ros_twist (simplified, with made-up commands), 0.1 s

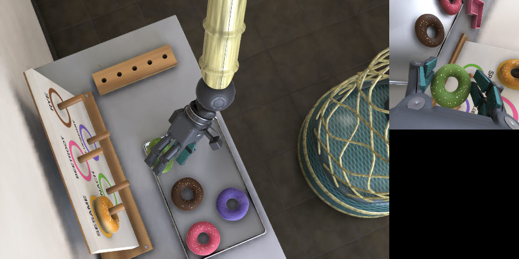R 825 -30 140, 64 34 -69, 66 21 72, 81. Camera 843 234 1428, -8 -24 -97, -95 32 0

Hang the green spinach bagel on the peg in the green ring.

twist: {linear: {x: 0.033, y: 0.035, z: 0.014}, angular: {x: -0.36, y: -0.40, z: 0.37}}
gripper: {position: 0.080}
